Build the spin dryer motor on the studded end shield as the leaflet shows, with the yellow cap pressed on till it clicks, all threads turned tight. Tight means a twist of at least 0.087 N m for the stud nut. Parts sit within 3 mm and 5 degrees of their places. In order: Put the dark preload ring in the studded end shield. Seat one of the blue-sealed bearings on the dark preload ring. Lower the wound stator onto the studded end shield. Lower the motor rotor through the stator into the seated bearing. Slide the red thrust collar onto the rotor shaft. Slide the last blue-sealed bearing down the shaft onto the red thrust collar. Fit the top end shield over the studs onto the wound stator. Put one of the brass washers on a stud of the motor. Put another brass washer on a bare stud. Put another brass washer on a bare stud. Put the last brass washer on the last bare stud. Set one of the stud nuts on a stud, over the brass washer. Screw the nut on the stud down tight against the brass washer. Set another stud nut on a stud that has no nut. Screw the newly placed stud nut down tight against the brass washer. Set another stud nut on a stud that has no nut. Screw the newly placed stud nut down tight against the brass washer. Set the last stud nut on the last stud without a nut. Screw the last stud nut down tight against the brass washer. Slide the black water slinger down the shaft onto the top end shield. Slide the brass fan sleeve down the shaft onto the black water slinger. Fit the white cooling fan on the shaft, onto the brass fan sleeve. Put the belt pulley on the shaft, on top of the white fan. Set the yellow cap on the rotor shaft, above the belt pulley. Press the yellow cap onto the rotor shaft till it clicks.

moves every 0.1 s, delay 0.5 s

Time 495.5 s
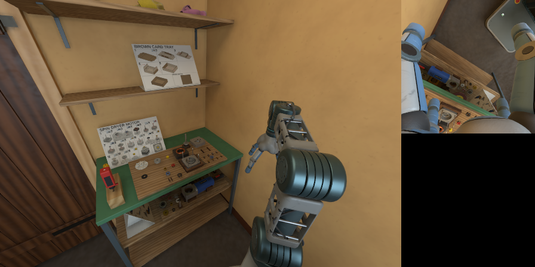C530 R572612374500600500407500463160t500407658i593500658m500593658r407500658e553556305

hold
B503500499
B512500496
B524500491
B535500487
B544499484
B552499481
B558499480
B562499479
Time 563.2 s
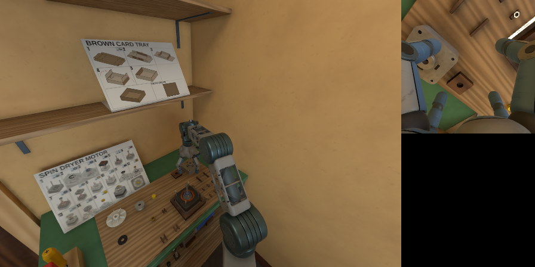C530 R481654420500600499429499429113t500434658i566500658m500566658r432500658e511576356

hold
hold
R499499500
R499500501
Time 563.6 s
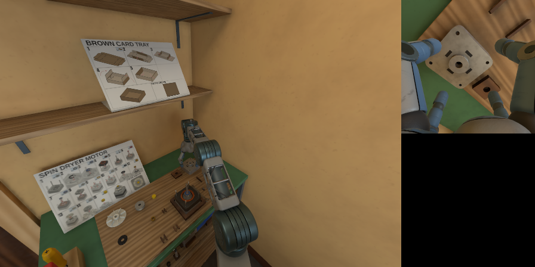C530 R481658436500600499430500428113t500434658i566500658m500566658r434500658e505591369

hold
hold
Rt500496500i504500500m500504500r496500500
R500501500
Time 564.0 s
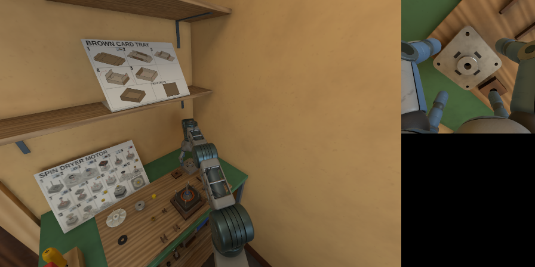C530 R481659440500600500431500428114t500433658i567500658m500567658r434500658e503596371

hold
hold
hold
R500508500
R500517500
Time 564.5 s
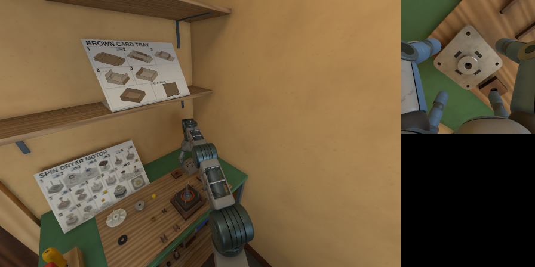C530 R481659440500600500431500428114t500433658i567500658m500567658r434500658e503596371

R501522500500501500500
R501522500
R500519499
R499514500
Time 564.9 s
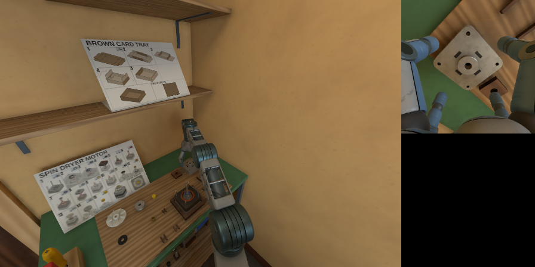C530 R481659440500600500431500428121t500430658i570500658m500570658r430500658e503596371

R500507500
R500502500
hold
hold
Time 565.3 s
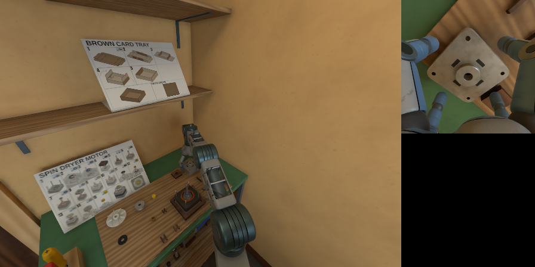C530 R481669440500600500430500428121t500430658i570500658m500570658r430500658e503597372

Rt500505500i496500500m500496500r503500500
hold
Ri496500500m500496500
Rt500505500i496500500m500496500r503500500
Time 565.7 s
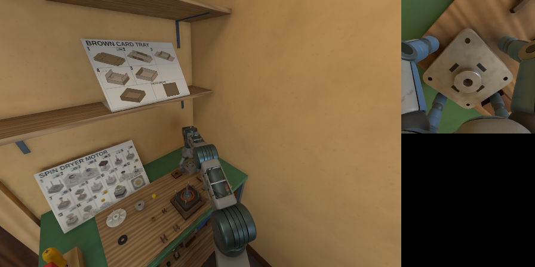C530 R481671440500600500430500428121t500430658i570500658m500570658r430500658e503598372

Rt500505500i496500500m500496500r504500500
Rt500505500i496500500m500496500
Rt500505500i496500500m500496500r504500500
Rt500500499i496500500m500496500r504500500
Rt500499500i496500500m500496500
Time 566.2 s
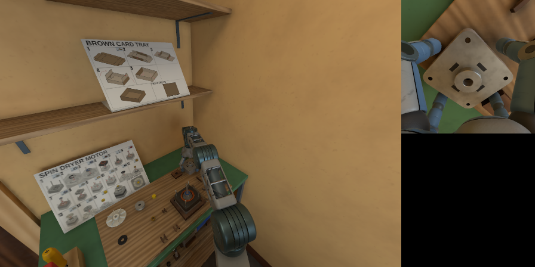C530 R481671440500600500430500428114t500434658i567500658m500567658r432500658e504598372

Ri495500500m500500499r504500500
Ri500500499m500501500r504500500
Rt500505500i494500500m500494500r506500500
Rt500514499i481500498m500480498r519500498
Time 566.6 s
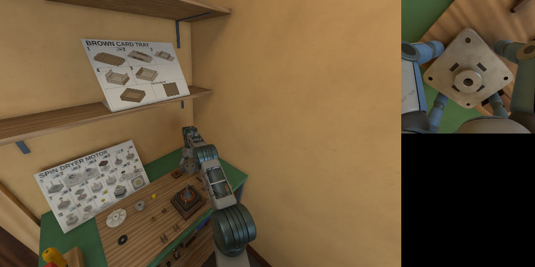C530 R481671440500600500430500428105t500439658i563500658m500563658r436500658e504598372

Rt500522497i468500495m500468495r531500495
R500498500t500522496i466500493m500466493r534500493
R500490500
R500478499
R500465494t500521497
R500457487500501501500
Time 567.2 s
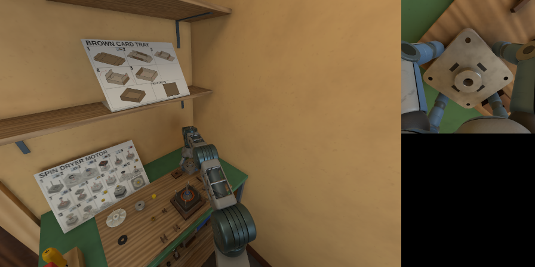C530 R481671440500600500430500428101t500440657i560500658m500560657r440500658e504598372

R501457476
R502461464500501500500
R501468455500501500500e517457464
R501474451500501500500e519463462
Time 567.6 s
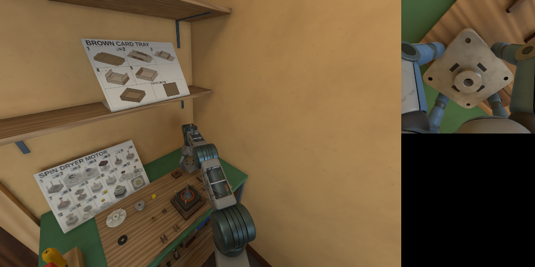C530 R481666439500600500430500428099t500441657i559500658m500560657r440500658e504597371

R502477450499502500500e518467461
R501478449e517472462
R500478449499501500500e517476462
R501478449e518479462
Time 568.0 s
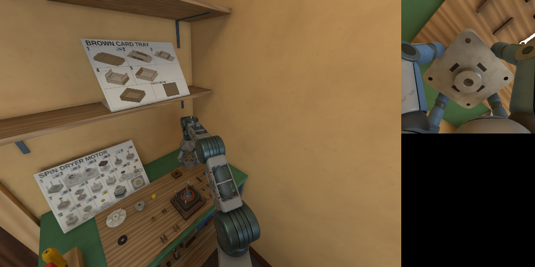C530 R481649427500600501429500429099t500441657i559500658m500560657r441500658e507582362

R501477449499501500500
R501478450
R501482452499501500500
R501488456
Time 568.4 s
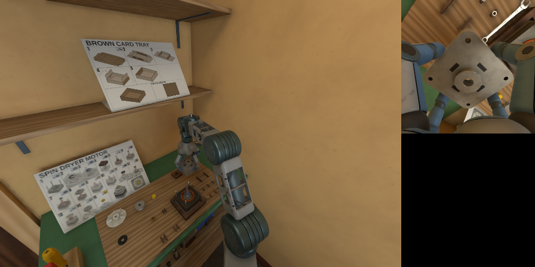C530 R481641409500600501428500431099t500441657i559500658m500560657r441500658e515567345

R500498468
R500507480498501499500
R500507491
R500502497499500500500
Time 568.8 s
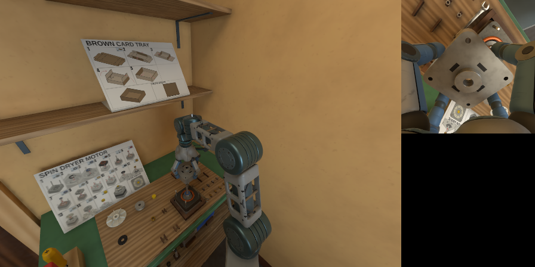C530 R481632387499600501427501432099t500441657i559500658m500560657r441500658e523558328

hold
R500498500
R500500501
R500509501
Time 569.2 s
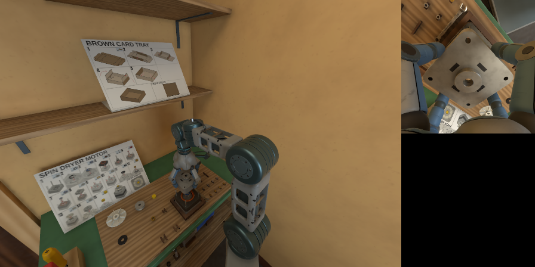C530 R482631372500600500426501433099t500441657i559500658m500560657r441500658e529556318

R500517500
R500518500
R500514500
R500507500
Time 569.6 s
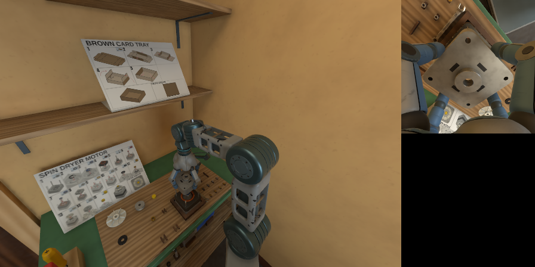C530 R482632372500600500426500433099t500441657i559500658m500560657r441500658e529556318

R500501500
hold
hold
R500499499
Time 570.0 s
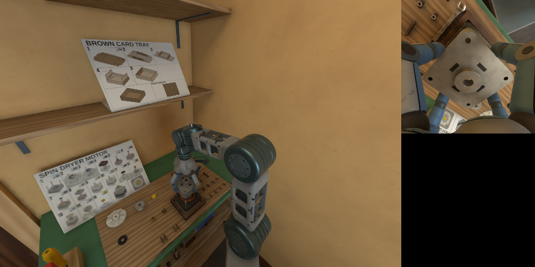C530 R482639372500600500426500433099t500441657i559500658m500560657r441500658e528556320

R500501499
R500503500
R500504500
R500504500
R500504500
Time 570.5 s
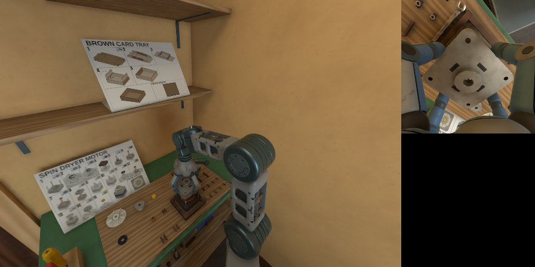C530 R481640372500600500426500433099t500441657i559500658m500560657r441500658e528557320

R500504500
R500504500
R500504499
R500504499
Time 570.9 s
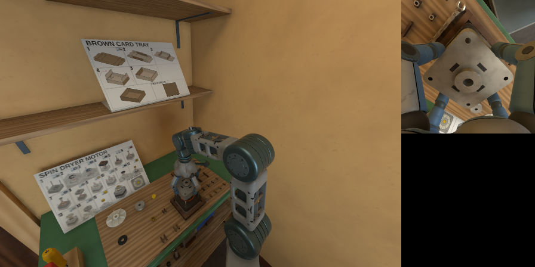C530 R481642372500600500426500433099t500441657i559500658m500560657r441500658e528557320

R500504500
R500504500
R500504500
R500504500
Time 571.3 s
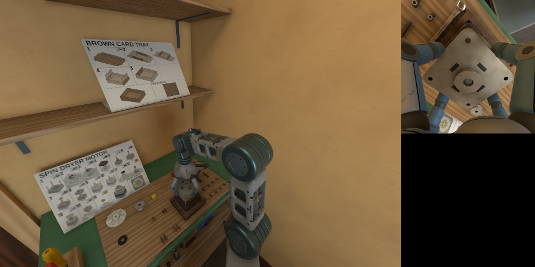C530 R481645372500600500426500433099t500441657i559500658m500560657r441500658e527557321

R500505500
R500505500
R500504500
R500503500
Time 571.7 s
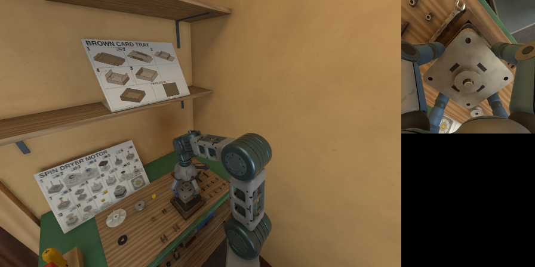C530 R481647372500600500426500433099t500441657i559500658m500560657r441500658e527557321

R500504500
R500504500
R500504499
R500504499
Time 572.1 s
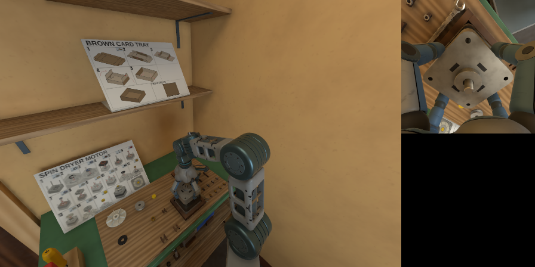C530 R481650372500600500426500433099t500441657i559500658m500560657r441500658e526557322

R500505500
R500504500
R501504500
R500504500
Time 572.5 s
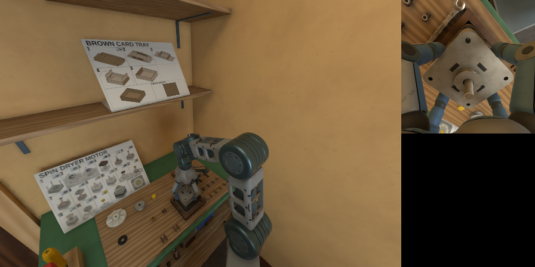C530 R481652372500600500426500433099t500441657i559500658m500560657r441500658e525557323

R500504500
R500504500
R500503500
hold
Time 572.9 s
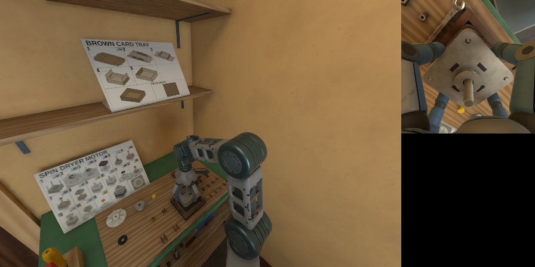C530 R481655372500600500426500433099t500441657i559500658m500560657r441500658e525558324

hold
hold
R500500499t500512499i481501498m499481498r519501498
Rt500501500i498500500m500498500r502500500
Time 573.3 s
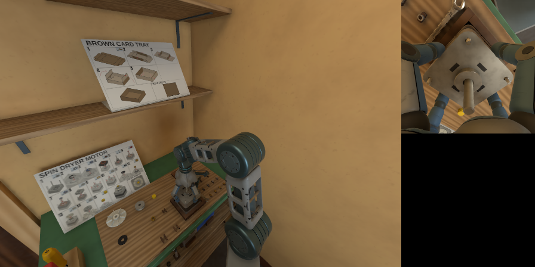C530 R481657372500600500426500433099t500441657i559500658m500560657r441500658e524558325

R500500500t500498500i502500500m500502500r498500500
R500499500t500496500i504500500m500504500r496500500
R500493500t500493500i506500500m500506500r494500500
R500487500i506500500m500506500r494500500
R501482500i504500500m500503500r497500500
R500481500t500500501
R500488500
Rt500501500
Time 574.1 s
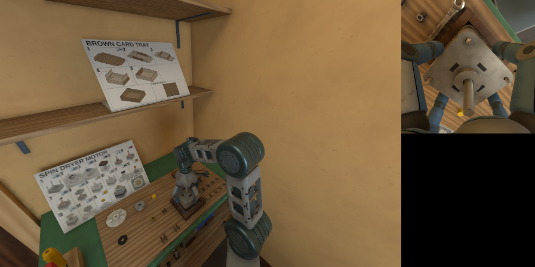C530 R481657372500600500426500433105t500438657i562500658m500562658r438500658e524558325

hold
hold
hold
Rt500496501i508500500m500504501r491500500
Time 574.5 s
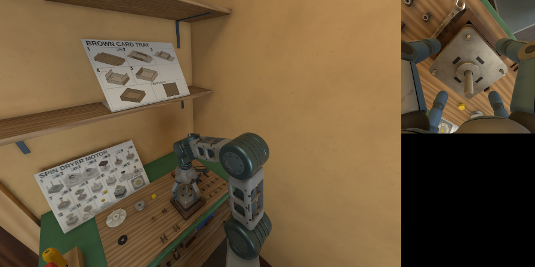C530 R481650372500600500426500433115t500433657i567500658m500567658r433500658e526557322

Rt500487502i525500498m500513502r477500498
Rt500479501i545500489m500521501r454500488
Rt500481500i545500484m500522499r455500484
Rt500485498i532500485m500516498r467500485
Ri516500490r484500490
Ri507500494r491500493
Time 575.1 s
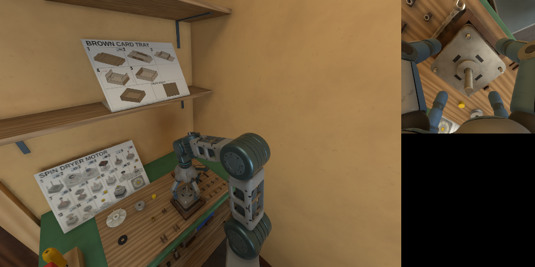C530 R481649372500600500426500433114t500434657i567500658m500567658r433500658e526557322

Rt500499500i506500495r495500495
R500498500t500506500m500494500
R501486500t500513500m500488500
R502473501501500501500m500488500
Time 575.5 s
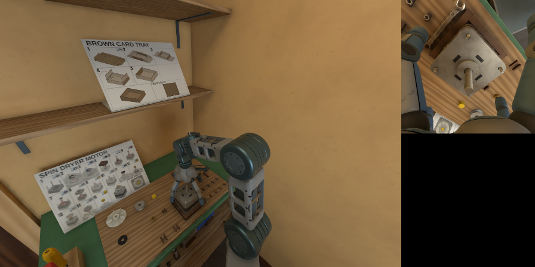C530 R481649372500600500426500433157t500412659i610500648m500588659r389500648e526557322

R507467503t500511500m500489500
R512468506501500501500t500512500m500489500
R519477512t500512500m500489500
R526487515t500511500m500489500
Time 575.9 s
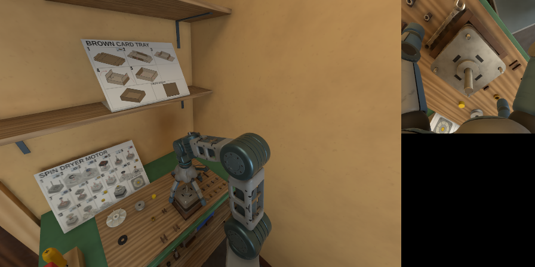C530 R481649372500600500426500433160t500408658i624500639m500593657r377500639e526557322

R530499517501500500500t500512500m500489500
R531507518501500501500t500512500m500489500
R531511518501500501500t500512500m500489500
R531512518t500512500m500489500
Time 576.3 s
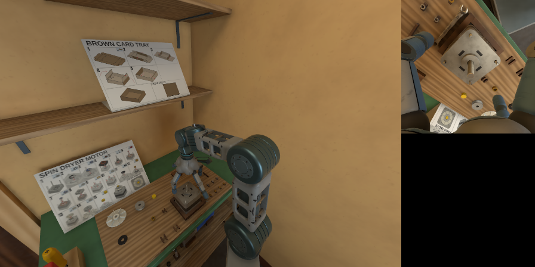C530 R484636374498600502426500433136t500424658i625500638m500578658r376500638e530556318

R530512517501500500500t500512500m500488500
R530512517502500501500t500512492m500488500
R530512517t500512481m500488496
R531512517t500513472m500488486
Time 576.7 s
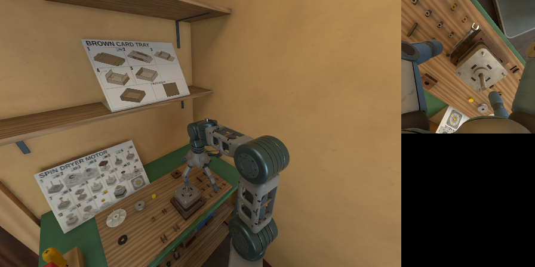C530 R495634380498600502426500433111t500437658i625500638m500567658r376500638e535556318

R530513518501500500500t500511478m500488480
R530513518502500501500t500511487m500487473e513505511
R528516516t500510496m500489481
R526521514t500513499m500490488
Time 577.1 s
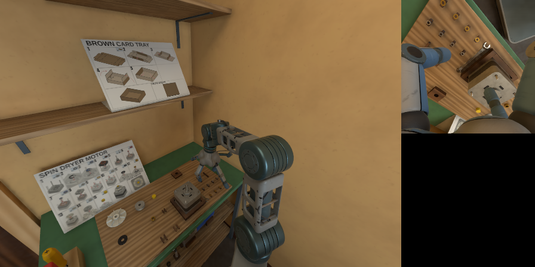C530 R510640388496600504426500433079t500454656i625500638m500552658r376500638e538557321

R520527512501500501500t500512500m500491496
R516530509502500501500t500505499m500488498
R512533506t500505499m500487499
R508534504t500502499i499500501m500499499r500500501
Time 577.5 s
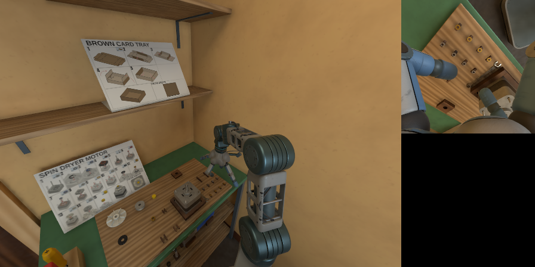C530 R521645395495600505426500432052t500468630i625500638m500539643r376500638e543559326

R504531503501500501500t500506497i497500503m500497496r502500502
R502524501502500501500t500501500i499500500m500498499r500500501
R500513500t500502498i498500502m500492496r504500503
Rt500499502i501500499m500497502r499500499
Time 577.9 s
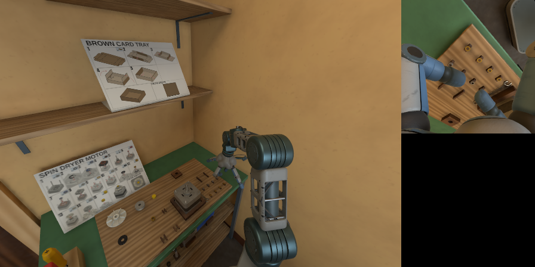C530 R532657401494600506427499432023t500483628i625500638m500525628r376500638e546562332

Rt500500501m500501501r499500499
Rt500503499i499500501m500498499r502500502
R500501499t500500501i501500499m500500501r499500499
R501510499t500502499i499500501m500496498r502500502
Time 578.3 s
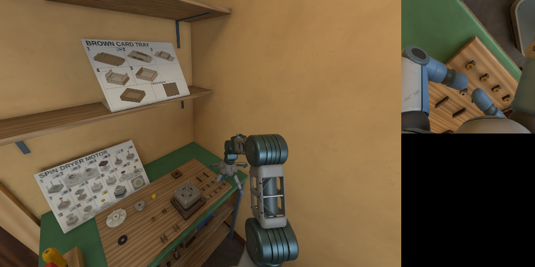C530 R535670402493599507426500432013t500487626i623500639m500519625r377500639e547565338

R501519499t500498501i501500499m500500502r498500498
R500520500t500498501i501500499m500500502
R500516500
R500509499
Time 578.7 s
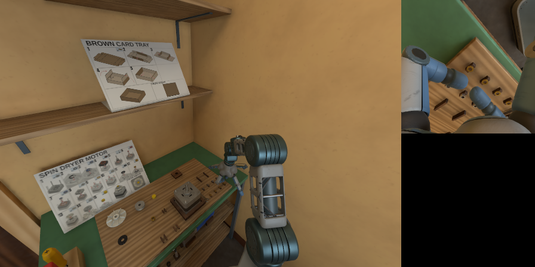C530 R535671402493599508426500432010t500487627i623500639m500516626r377500639e546565338

R500503500
hold
hold
Rt500505500m500495500
